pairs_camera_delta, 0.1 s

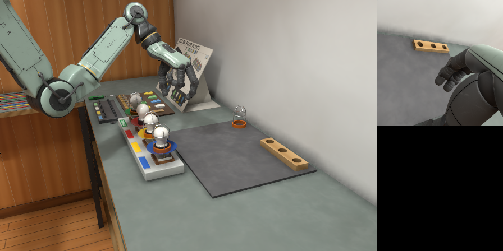R -36 -106 1037, 2 92 39, 93 12 -35, 65, tips 19 14 149, 30 98 150, 8 98 150, -13 48 80. Base. Camera 512, -3 -92 -39

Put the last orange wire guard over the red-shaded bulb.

position x=+49 y=-39 z=+23 rotation rx=+0.2 ry=+0.3 rz=-0.1 grip=+1 thumb thumb_x=+0 thumb_y=+0 thumb_z=+0 index index_x=+0 index_y=+0 index_z=+0 middle middle_x=+0 middle_y=+0 middle_z=+0 ring ring_x=+0 ring_y=+0 ring_z=-1 | base forward=+0 left=+0 turn_left=+0.0
